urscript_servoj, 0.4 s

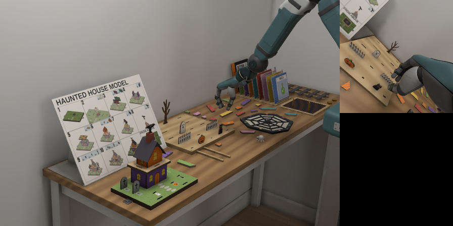R joints 91 31 120 -11 -4, 61 -536 936, -4 -6 -100, 4 -100 6, 17, tips 15 31 125, 22 62 126, 4 63 126. Torso joints 674. Base. Camera 1709 503 1620, -73 -58 -35, -63 77 3
servoj([1.5920, 0.5366, 2.0967, -0.1955, -0.0719])
rq_move(211)
set_thumb([0.015, 0.031, 0.125])
set_index([0.022, 0.062, 0.126])
set_middle([0.004, 0.063, 0.126])
set_torso([0.674])
set_base([0.000, 0.000, 0.0000])

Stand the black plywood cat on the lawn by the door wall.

servoj([1.5839, 0.7499, 2.0341, -0.3506, -0.0788])
rq_move(212)
set_thumb([0.015, 0.032, 0.125])
